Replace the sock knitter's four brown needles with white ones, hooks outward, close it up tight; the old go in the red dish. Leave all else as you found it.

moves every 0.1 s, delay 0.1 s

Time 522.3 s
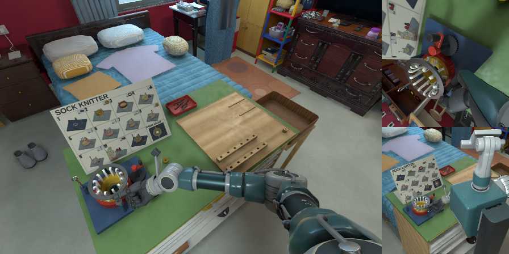C548 R436663316406504466494596528000t515538624i516553626m507545563r490543556l478542551e560617300 E480547

R499500499498501499500
R499501499
R499503498
R499504498500500500500
R499504499
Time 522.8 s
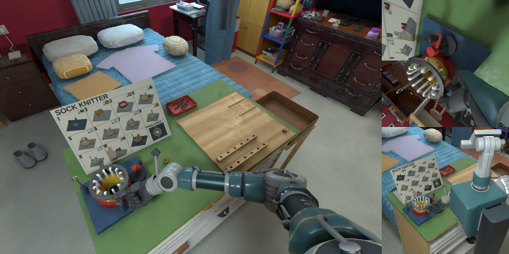C548 R436664316406505467496596526000t515538624i516553626m507545563r490543556l478542551e559617300 E480547

R500503499
hold
hold
hold
R499500499500500500500
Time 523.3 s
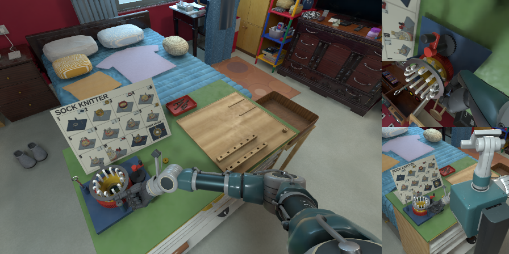C548 R436665316406505467496597526000t515538624i516553626m507545563r490543556l478542551e559618300 E480547

R499500499499500500500
hold
R499499499499500500500
R499499499499500499500
R500500499498500499500
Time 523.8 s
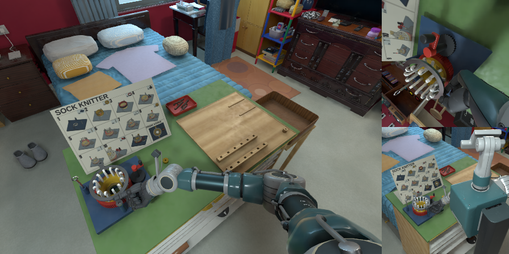C548 R436665316406504467496597524000t515538624i516553626m507545563r490543556l478542551e558618300 E480547

hold
R500500499499499499500
hold
R499499499499500499500
R499500498
